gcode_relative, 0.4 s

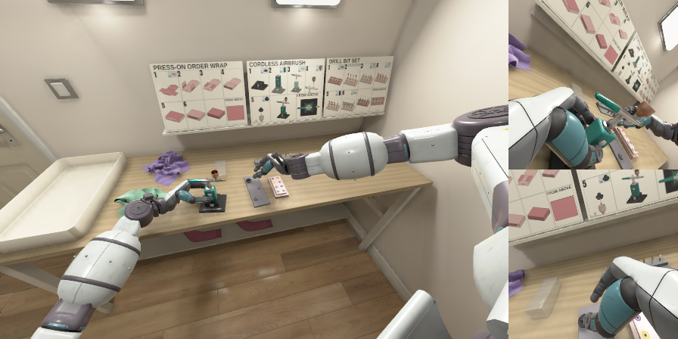R 741 -362 72, 41 57 -71, 81 -59 -1, 11, tips 21 36 153, 23 80 155, 8 55 92. L 724 -118 70, -44 -86 -26, -89 45 0, 30, tips 21 -32 153, 30 -82 154, 6 -83 154. Camera 206 -42 610, 67 -38 -64, -50 -87 0

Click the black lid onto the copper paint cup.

T1 G91 G1 X11.7 Y20.0 Z-28.6 A0.0 B0.0 C0.0 S11.3
T2 G91 G1 X0.0 Y-0.1 Z0.0 A0.0 B0.0 C0.0 S15.2
